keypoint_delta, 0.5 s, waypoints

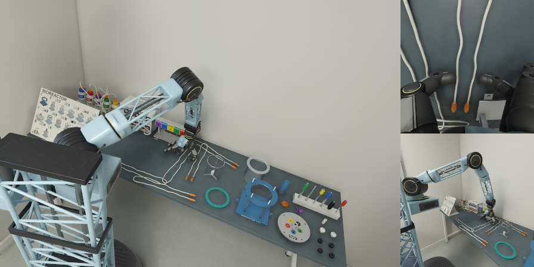R 102 1209 1242, -6 100 1, -93 -6 36, 45, tips 0 -36 158, 30 122 160, 0 33 160, -30 125 157. Base. Camera 2015, 11 62 78, 98 -17 0

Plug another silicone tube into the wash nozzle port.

R499504500486499506516501495t500507500i500503497m500490500r500501499 B500500500
